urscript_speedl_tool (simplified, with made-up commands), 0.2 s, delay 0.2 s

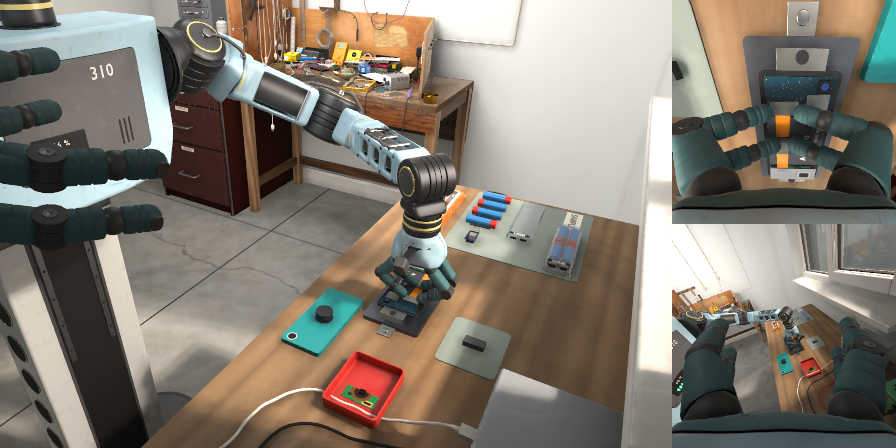R -154 102 289, 66 11 74, 69 28 -66, 112, tips 19 -66 131, 19 66 131, -19 66 131, -19 -66 131. L 136 516 661, 0 100 -1, -87 1 50, 17, tips 19 16 107, 19 -17 107, -19 -11 105, -19 11 107. Base. Camera 531, 0 49 87, 100 -1 0

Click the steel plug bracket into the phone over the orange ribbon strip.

right: speedl(in_tool([0.000, 0.001, 0.002, 0.00, 0.00, 0.00]), a=5)
right: rq_move(0)
right: set_thumb([0.000, 0.000, 0.000])
right: set_index([0.000, 0.000, 0.000])
right: set_middle([0.000, 0.000, 0.000])
right: set_ring([0.000, 0.000, 0.000])
left: speedl(in_tool([-0.002, -0.001, -0.023, 0.00, 0.00, 0.00]), a=5)
left: rq_move(251)
left: set_thumb([0.000, 0.000, 0.000])
left: set_index([0.000, 0.000, 0.000])
left: set_middle([0.000, 0.000, 0.000])
left: set_ring([0.000, 0.000, 0.000])
set_base([0.000, 0.000, 0.00])
